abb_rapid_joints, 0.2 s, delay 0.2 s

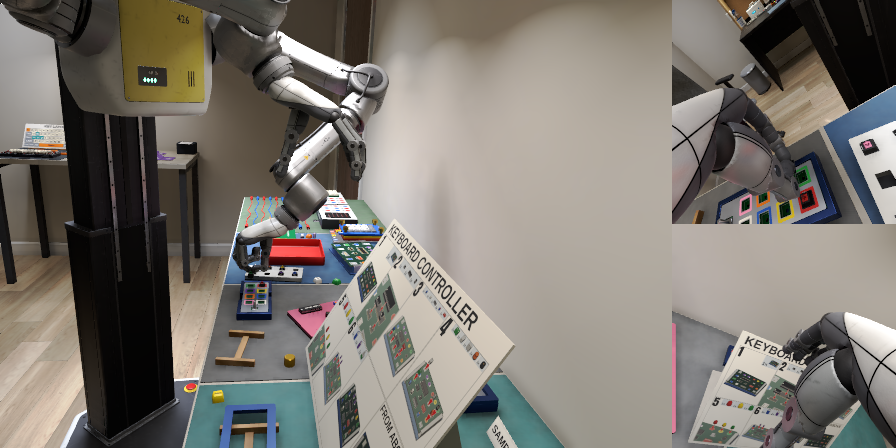R joints 84 58 -83 107 -119 51 -125, 622 -98 355, 5 3 -100, 91 41 6, 104, tips 9 -10 133, 25 112 135, 7 113 135, -11 113 131. L joints 68 37 -112 113 104 -26 -71, 335 51 53, -8 -7 -99, 70 71 -11, 0, tips 18 -43 122, 20 -57 123, 7 -48 69, -11 -46 61. Torso joints 905. Base. Camera 1036 -698 480, -51 81 -28, 84 54 6
T_ROB_R: MoveAbsJ [84.0,58.3,-82.5,106.7,-119.1,51.1,-124.5], vmax, fine, tool0;
T_ROB_R: g_MoveTo 103.7;
T_ROB_R: Set_thumb [8.8,-10.0,133.1];
T_ROB_R: Set_index [24.9,112.2,134.9];
T_ROB_R: Set_middle [6.5,112.7,135.3];
T_ROB_R: Set_ring [-11.4,113.1,131.3];
T_ROB_L: MoveAbsJ [67.5,36.6,-112.3,112.6,104.0,-26.4,-70.5], vmax, fine, tool0;
T_ROB_L: g_MoveTo 0.0;
T_ROB_L: Set_thumb [18.5,-43.0,121.8];
T_ROB_L: Set_index [19.8,-57.3,123.3];
T_ROB_L: Set_middle [7.4,-47.9,69.1];
T_ROB_L: Set_ring [-11.1,-45.7,61.4];
Set_torso [904.9];
Set_base [0.0,0.0,0.0];

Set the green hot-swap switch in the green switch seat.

T_ROB_L: MoveAbsJ [63.7,36.2,-109.9,109.0,106.8,-28.0,-74.6], vmax, fine, tool0;
T_ROB_L: Set_thumb [18.3,-47.3,120.0];
T_ROB_L: Set_index [20.5,-52.9,121.1];
T_ROB_L: Set_middle [7.4,-47.9,69.0];
T_ROB_L: Set_ring [-11.0,-45.7,61.3];
